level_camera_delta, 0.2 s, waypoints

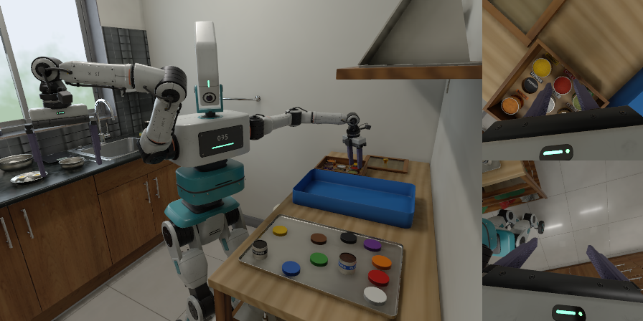R -486 255 757, 0 100 0, -79 0 -61, 128. L 609 541 1471, 17 98 6, 34 -1 -94, 56. Base. Camera 614, -1 32 95, 100 3 0

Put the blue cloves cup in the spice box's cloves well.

R500500500 L492462480500505500506 B500500500
